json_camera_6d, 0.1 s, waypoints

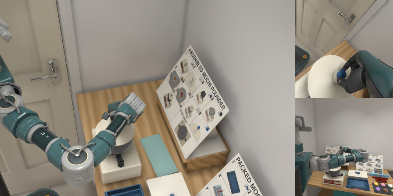R -132 104 1585, -7 71 70, -52 -62 59, 8, tips 16 31 123, 15 63 125, 7 45 62, -10 43 56, -22 42 51. Base. Camera 1449, 3 -70 -71
{"arm": {"position": [-0.132, 0.104, 1.585], "rotation": [-0.853, 0.319, -0.413, -0.517, -0.625, 0.585], "gripper": 0.008, "thumb": [0.016, 0.031, 0.123], "index": [0.015, 0.063, 0.125], "middle": [0.007, 0.045, 0.062], "ring": [-0.010, 0.043, 0.056], "little": [-0.022, 0.042, 0.051]}, "base": [0.000, 0.000, 0.000]}

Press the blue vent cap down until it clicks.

{"arm": {"position": [-0.133, 0.102, 1.584], "rotation": [-0.853, 0.319, -0.413, -0.517, -0.622, 0.588], "gripper": 0.000, "thumb": [0.020, 0.066, 0.107], "index": [0.022, 0.028, 0.107], "middle": [0.007, 0.045, 0.063], "ring": [-0.010, 0.044, 0.055], "little": [-0.021, 0.041, 0.052]}, "base": [0.000, 0.000, 0.000]}
